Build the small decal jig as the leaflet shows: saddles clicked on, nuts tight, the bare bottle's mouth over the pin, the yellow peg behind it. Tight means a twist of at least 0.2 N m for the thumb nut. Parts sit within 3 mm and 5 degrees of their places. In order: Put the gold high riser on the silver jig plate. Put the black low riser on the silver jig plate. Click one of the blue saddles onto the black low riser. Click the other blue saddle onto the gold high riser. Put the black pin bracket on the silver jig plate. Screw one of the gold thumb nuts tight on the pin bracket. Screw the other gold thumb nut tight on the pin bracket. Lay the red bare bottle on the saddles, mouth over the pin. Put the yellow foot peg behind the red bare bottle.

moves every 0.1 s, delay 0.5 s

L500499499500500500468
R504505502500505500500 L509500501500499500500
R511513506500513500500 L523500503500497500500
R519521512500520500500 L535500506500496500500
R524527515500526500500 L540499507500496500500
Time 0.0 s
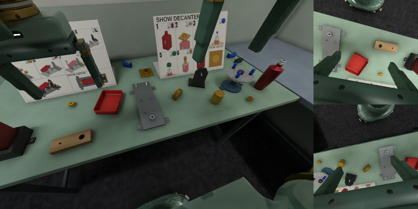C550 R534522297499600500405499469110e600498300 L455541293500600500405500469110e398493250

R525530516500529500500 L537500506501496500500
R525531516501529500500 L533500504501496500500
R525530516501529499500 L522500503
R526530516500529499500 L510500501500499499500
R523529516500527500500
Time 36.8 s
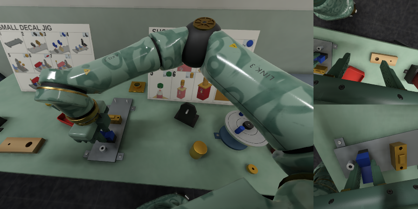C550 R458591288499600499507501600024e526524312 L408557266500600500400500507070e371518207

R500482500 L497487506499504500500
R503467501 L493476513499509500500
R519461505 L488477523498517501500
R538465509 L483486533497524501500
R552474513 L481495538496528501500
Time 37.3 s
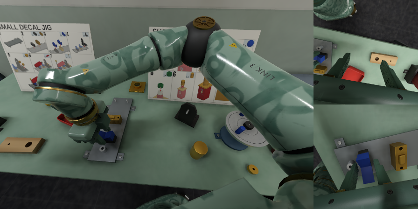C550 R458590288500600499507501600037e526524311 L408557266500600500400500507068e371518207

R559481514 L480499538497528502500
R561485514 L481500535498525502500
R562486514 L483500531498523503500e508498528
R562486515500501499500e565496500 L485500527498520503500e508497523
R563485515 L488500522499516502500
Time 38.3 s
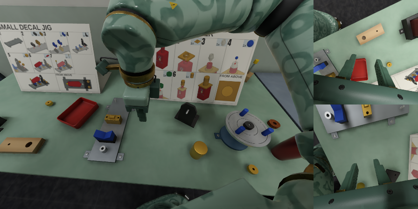C550 R499567299499600500508500600037e574509316 L392548293494599492428501569044e377511232

R560487514 L500499500
R556489513
R550493512
R541500510
R532505507
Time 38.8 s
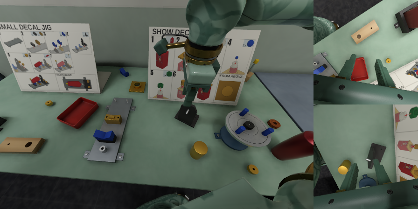C550 R531559307499600500508500600037e607511302 L391548295493599493432500573044e377512233

R519505504
hold
hold
hold
hold
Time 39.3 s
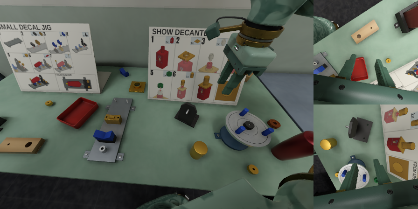C550 R557556313499600501508499600037e624519288 L391548295493599493432500573044e377512233

B500503494
B500508483
B500514471
B501519460
B501524450
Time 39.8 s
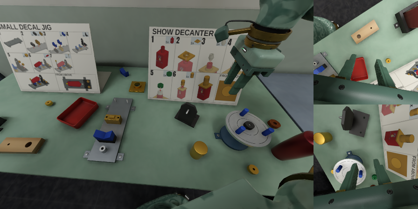C550 R560557314500600501508499600037e625519287 L391548295493599493432500573044e377512233

B502528440
B502532432
R500499500 B502535426
B502537422
B503538420
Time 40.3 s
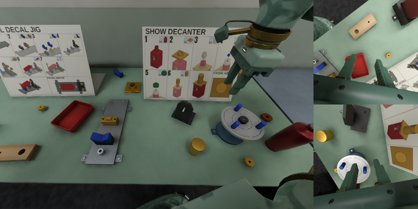C550 R560557314500600501508499600037e626519284 L391548296492599493432500573044e377512235

B503538419
B503538420
B503536424
B502533429
B501530437
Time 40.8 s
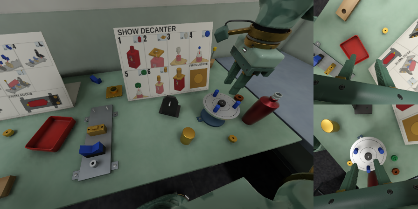C550 R560557314500600501508499600037e626519283 L391548296493599493432500573044e377512236

B501527445
B501522455
B501516465
B500510478
B500505490
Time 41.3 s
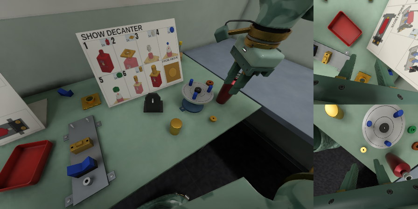C550 R560557314500600501508499600037e626519284 L391548295493599493432500573044e377512235

hold
hold
hold
hold
hold
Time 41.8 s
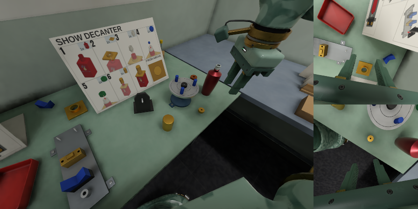C550 R560557314500600501508499600037e625519287 L391548295492599493432500573044e377512233

hold
hold
L494500510499508501500e504498508
L488501522499516502500e508499519
L483505533498523503500
L479510538498527503500
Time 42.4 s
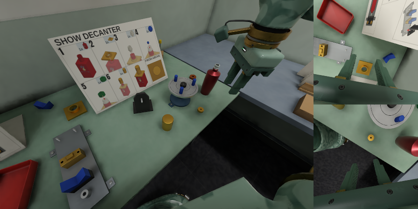C550 R560557314500600501508499600037e625519287 L391548295493599493432500573044e377512233

L478518541499529504500
L479526541500529504500
L481537537500526504500
L485545531500521504500
L490547521501514503500
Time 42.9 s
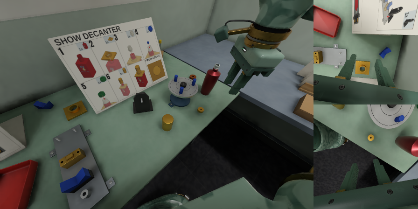C550 R560557314500600501508499600037e625519287 L384550308487599493456501590044e382514243

L494545513501509502500
L497539507501505501500
L499533504
L500519501501501501500
L500506500
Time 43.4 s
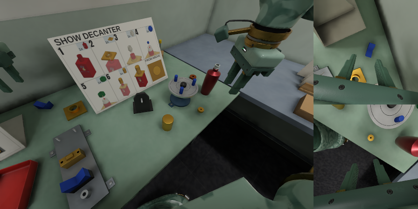C550 R560556314500600501508499600037e625519287 L375569325480598498495501600044e387531256

hold
hold
L501508500
L502517501501501499500
L501523501
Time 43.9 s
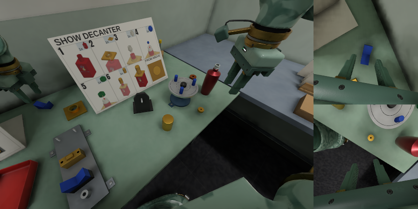C550 R560556314500600501508499600037e625519287 L374582327479598500499500600044e387539257

L499523501501500500500
L498522500
L497519500
L497515500
L498511500
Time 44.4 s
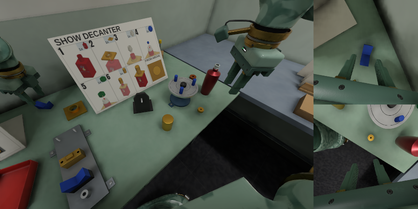C550 R560557314500600501508499600037e625519287 L375588328480598500500500600044e387543256

L499505499
L500501499
hold
L500500500500500500460
L500500500500500500460
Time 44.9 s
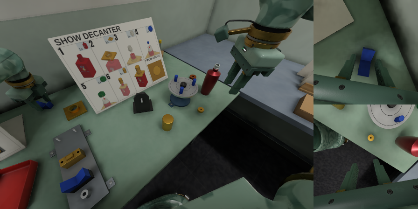C550 R560556314500600501508499600037e625519287 L373598328479598501500499600044e388547256

L500499499500500500460
L500499499500500500490
L500499500500500500490
L500499500500500500490
hold
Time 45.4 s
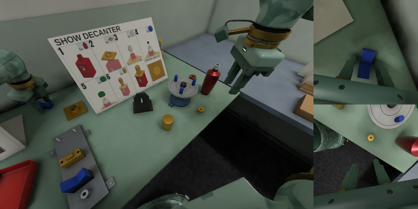C550 R560557314500600501508499600037e625519287 L373598328479598501500499600023e388548256

hold
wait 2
L504483497500498500500
L510468494500493500500
L524466485500484500500
L539475474500477500500
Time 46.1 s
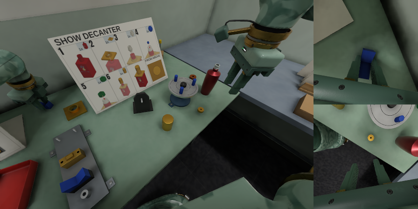C550 R560556314500600501508499600037e625519287 L373598328479598501500499600023e388547256

L546484464499477500500
L548489458499481499500
L548492454498484498500
L548493453498486499500
L547494453498487499500
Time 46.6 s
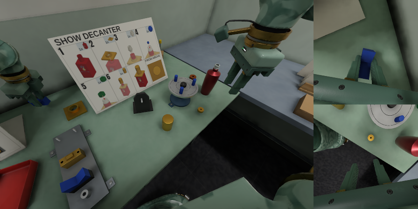C550 R560557314500600501508499600037e625519287 L383587322479598498480498598023e385541253

L547495453498488499500
L546495453499489499500
L546495453499490499500
L543496456499491499500
L538498461498492499500
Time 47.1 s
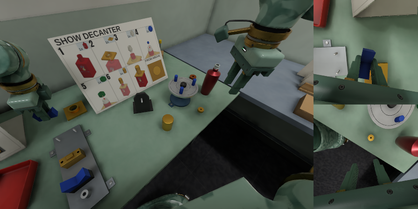C550 R560557314500600501508499600037e625519287 L408583300481598492453498589023e379532244

L532503467499494499500e504496507
L525506474499495499500e506501509
L514505485
hold
L501500499
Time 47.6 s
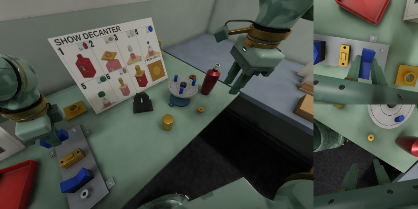C550 R560557314500600501508499600037e625519287 L430581277483598489439499579023e379524244

hold
hold
hold
L500501499
L499503499
